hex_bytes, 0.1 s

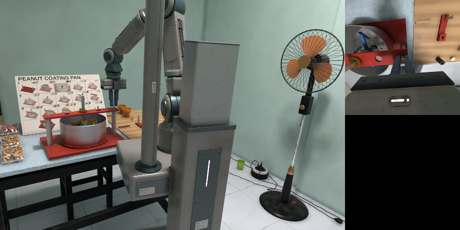R -264 313 1157, 0 100 0, 82 0 58, 11. Base. Camera 489, 2 29 96, 100 -7 0

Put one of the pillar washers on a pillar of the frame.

808807826800800800FFF800800800
